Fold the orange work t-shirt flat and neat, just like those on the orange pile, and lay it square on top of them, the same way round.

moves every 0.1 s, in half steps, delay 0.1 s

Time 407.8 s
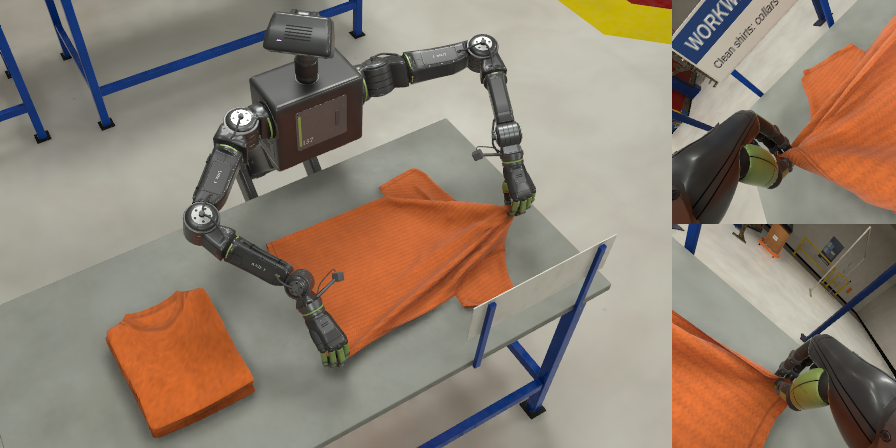C550 R500924493512598483557479421000t516544622i520557626m504556625r488551622l472553609e413863554 L624909605500600500465500594000t517457622i521442625m504444625r487448622l472446609e605845702

L509522507
R500500498 L509528509e502516498
R500502498502502502500 L509530507
R500502498 L509534509
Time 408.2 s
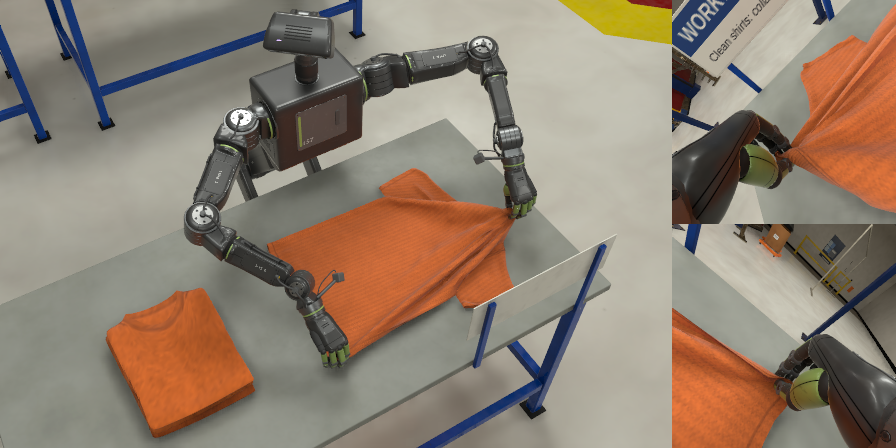C550 R500925492511598484557480420000t517544622i521557626m504556625r488551622l472553609e415864554 L626915606500600500465500594000t517457622i521442625m504444625r487448622l472446609e605848702

R500500498 L507532508
R498502498502500500500 L504530506
R498502500 L502526504
R500500500500500502500 L502520506
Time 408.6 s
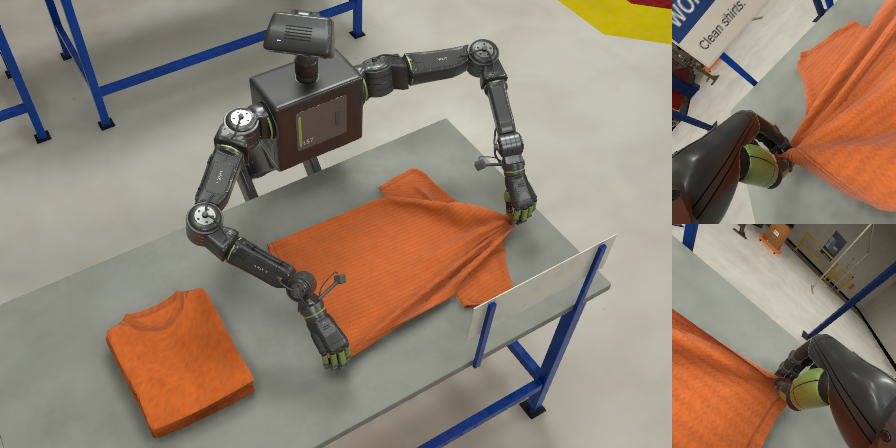C550 R500926492511598485557482420000t517544622i521557626m504556625r488551622l472553609e415864554 L627922607500600500465500594000t517457622i521442625m504444625r487448622l472446609e606849701

L500512504
R500498498500500500500t500509496i500491496m500497498r500503500l500503500 L500504504t500493498i499508498m500502499r500498500l500498500
R500498496t499497500i500499498m500502499r500508500l500506500 Lt499504501i499500499m500496500r500492500l500494500
R500496496t498486502i500507500m500508500r500508499l500512500 L500498502t498513502i500494500m500492500r500492499l500490500
